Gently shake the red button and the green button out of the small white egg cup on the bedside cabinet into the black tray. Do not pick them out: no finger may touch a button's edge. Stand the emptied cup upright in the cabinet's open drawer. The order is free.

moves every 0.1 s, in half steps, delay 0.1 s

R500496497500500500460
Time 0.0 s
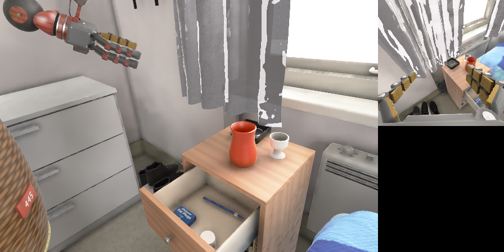C527 R460524420585545527523514404132e396391379

R508498496497498503460
R521498497492496506460
R539498494485492511500
R553500492479488516500
R565502491475486521500
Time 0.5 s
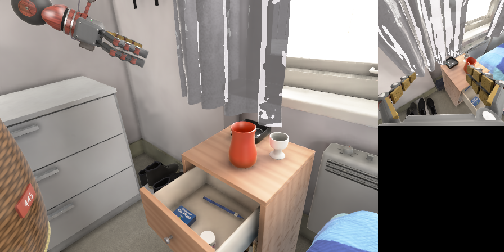C527 R468525419580554526528506404129e403387373

R570502491474484522460
R573500488475482521460
R575502485475482521461
R576506480478480520500
R578508479479478522500
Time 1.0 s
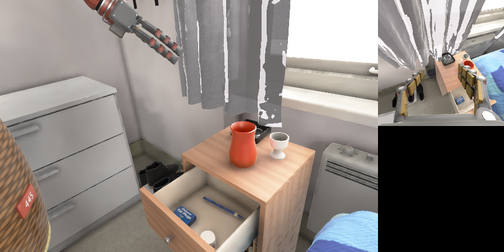C527 R488527416564573523543491410091e417382362

R580512473481474520500
R584514471485472518500
R585522467487470518500
R585524467492468516500
R583528463494466516500
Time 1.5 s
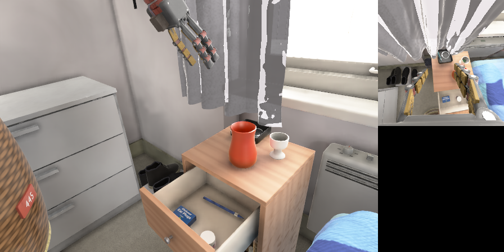C527 R508531410546585525564488424075e431384356

R581528459496466515500
R581528456498466514500
R578532456500466513500
R576534456505466509500
R572536458508464506500
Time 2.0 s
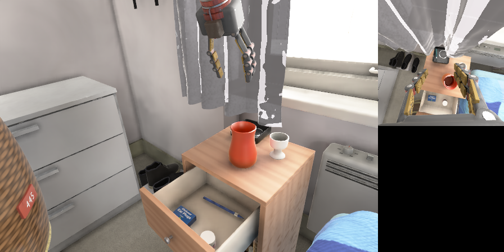C527 R529540400524591534585496448075e451394348

R566536461513464503500
R561538465514466502500
R555538468518468500500
R553540471520468498500
R547540474523468498500
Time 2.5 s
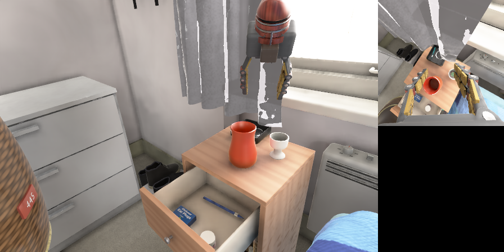C527 R547552391507586551598504480075e474415336

R542542478523470498500
R538542482521470497500
R532544490522470495500
R527546496522472495500
R517550501521474497500
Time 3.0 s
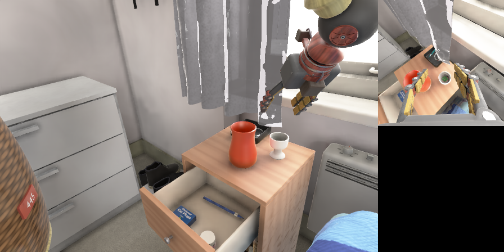C527 R557564387491574566600504509075e487440329

R509550505518478497500
R502554507515484497500
R499546504510490498500
R497536500
R498518499501500498500
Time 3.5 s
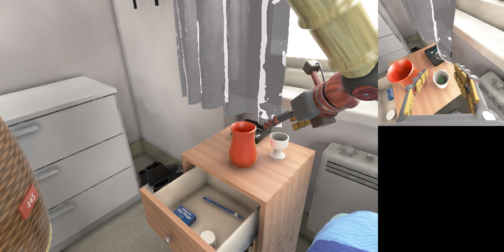C527 R559577389482567572597501523075e492461327

hold
hold
hold
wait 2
R497494500
R496492499
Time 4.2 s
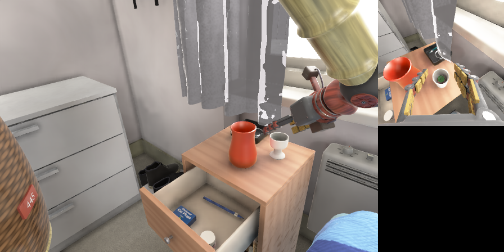C527 R559579388483567572597500523075e492462327

hold
hold
R498498499
hold
R498502496
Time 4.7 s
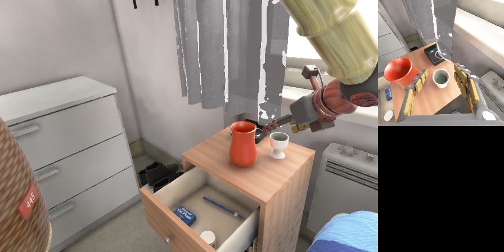C527 R559578388483567572597500523075e492462327

R497504495
R497508495
R498506496
R498508496
R497506495
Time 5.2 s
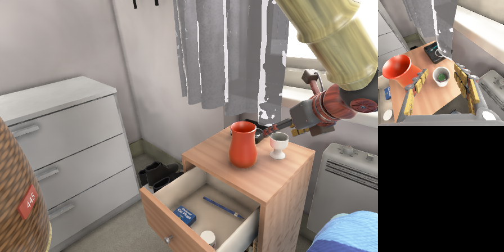C527 R559581388483567572597500523075e493464327

R497508495
R497508497
R497510500
R497508500
R498506499
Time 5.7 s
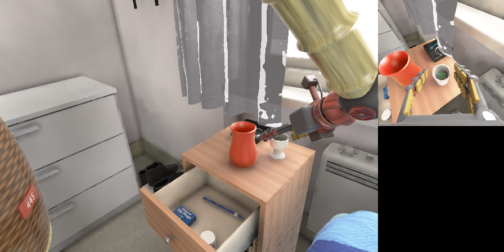C527 R558584387483567572597501523075e493467327

R498506499
R498508499
R498510499
R496508499
R496506499
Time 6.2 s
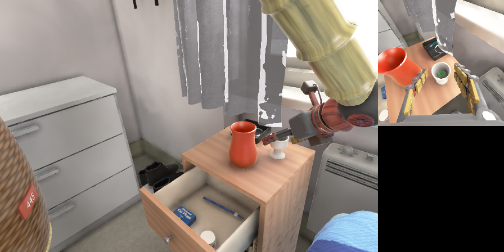C527 R558587387483567572597501523075e493470327

R498502499
R498500499
hold
hold
R498496499501500498467
hold
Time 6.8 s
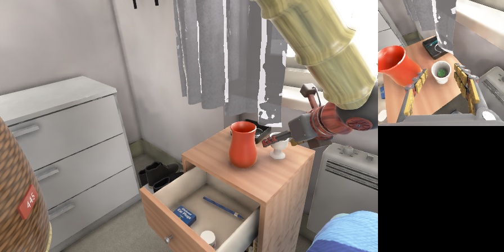C527 R558588387483567572597500523075e493470327

R498496499500500500500
hold
hold
hold
hold
